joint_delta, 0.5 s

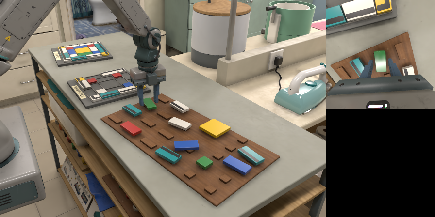R joints -7 41 11 100 -11 39 -61, 568 133 34, 0 0 -100, 100 -10 0, 43. Torso joints 534. Base. Camera 158 -732 561, 41 76 -51, 88 -48 0

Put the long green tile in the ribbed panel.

R491489488500515508488457 T498 B500500500
